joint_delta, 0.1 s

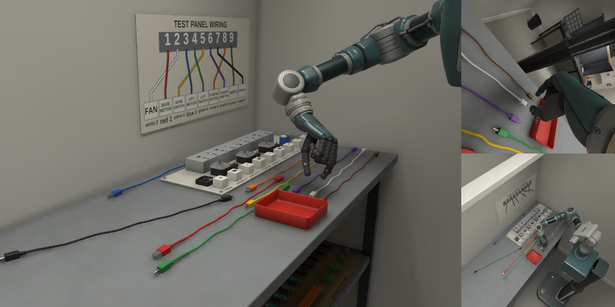R joints 67 46 -95 97 111 -83 -142, 373 -109 63, -1 34 -94, -100 -3 0, 13, tips 15 27 125, 15 66 126, 6 43 74, -10 40 66, -21 39 59. Torso joints 780. Base. Camera 13 854 399, 51 -81 -28, -85 -53 1

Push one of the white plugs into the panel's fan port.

R459521524475528527412499t500500500i499500500m500500500r500500501l500500500 B500500500
